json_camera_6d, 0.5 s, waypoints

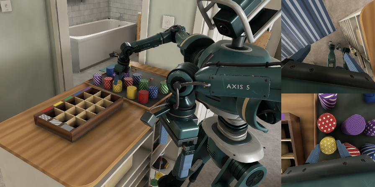R -136 -75 1400, -29 81 51, 34 -41 85, 54. L 80 154 594, -6 88 46, -31 -46 83, 110. Base. Camera 659, 6 -88 -46
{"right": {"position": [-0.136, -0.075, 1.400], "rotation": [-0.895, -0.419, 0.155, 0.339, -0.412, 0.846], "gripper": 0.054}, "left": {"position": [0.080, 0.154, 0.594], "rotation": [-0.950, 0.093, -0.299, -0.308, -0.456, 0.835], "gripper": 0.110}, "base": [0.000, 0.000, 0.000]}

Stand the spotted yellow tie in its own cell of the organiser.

{"right": {"position": [-0.138, -0.132, 1.361], "rotation": [-0.895, -0.418, 0.156, 0.340, -0.412, 0.845], "gripper": 0.048}, "left": {"position": [0.080, 0.154, 0.594], "rotation": [-0.950, 0.093, -0.299, -0.308, -0.456, 0.835], "gripper": 0.110}, "base": [0.000, 0.000, 0.000]}
